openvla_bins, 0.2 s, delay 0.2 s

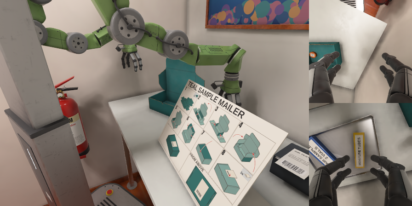R 354 26 862, 6 90 42, -13 -41 90, 49, tips 19 -33 146, 18 33 146, -18 33 146, -18 -32 146. L -139 -221 1097, 8 90 43, -68 -27 68, 103, tips 18 60 147, 18 -59 147, -18 -60 147, -18 60 147. Base. Camera 490, -7 -91 -42

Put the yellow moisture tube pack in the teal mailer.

129 142 135 128 128 128 101 128 128 128 128 128 128 128 128 128 128 128 128 128 128 128 128 128 128 209 128 128 128 128 128 128 128 128 128 128 128 128 128 128 128
